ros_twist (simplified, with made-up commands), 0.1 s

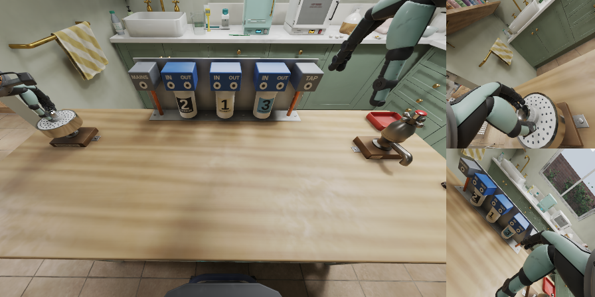R 441 -182 1126, 0 0 -100, 100 0 0, 81, tips 13 -10 103, 18 89 104, 3 90 105. L 598 514 952, 0 0 -100, -86 -50 0, 36, tips 13 -15 105, 18 -64 106, 3 -64 105. Camera 234 1 1222, 64 0 -77, 0 -100 0

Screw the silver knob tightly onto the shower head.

right_twist: {linear: {x: 0.000, y: 0.000, z: 0.000}, angular: {x: 0.00, y: 0.00, z: 0.00}}
right_gripper: {position: 0.081}
right_thumb: {thumb_x: 0.000, thumb_y: 0.000, thumb_z: 0.000}
right_index: {index_x: 0.000, index_y: 0.000, index_z: 0.000}
right_middle: {middle_x: 0.000, middle_y: 0.000, middle_z: 0.000}
left_twist: {linear: {x: 0.000, y: 0.000, z: 0.000}, angular: {x: 0.00, y: 0.00, z: 0.00}}
left_gripper: {position: 0.029}
left_thumb: {thumb_x: 0.002, thumb_y: -0.057, thumb_z: 0.000}
left_index: {index_x: -0.005, index_y: 0.054, index_z: 0.008}
left_middle: {middle_x: 0.000, middle_y: 0.051, middle_z: 0.000}
